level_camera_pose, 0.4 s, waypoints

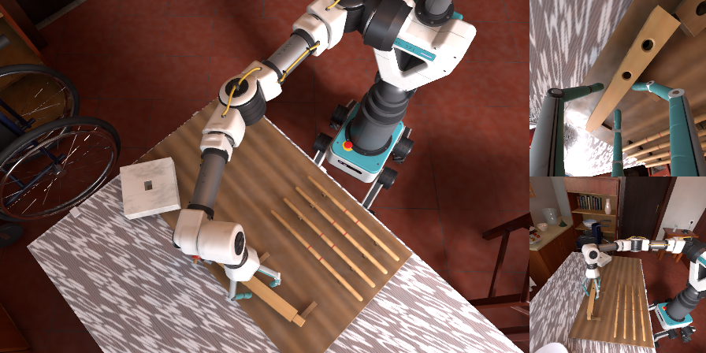R -18 1041 110, 23 96 -17, 61 0 79, 62, tips 0 -37 200, 33 19 199, -32 19 200. Base. Camera 1083, 0 93 37, 100 0 0
R496760277523596483561500579062t500500500i500500500m500500500 B500500500

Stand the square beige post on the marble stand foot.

R496762277523596483561500579063
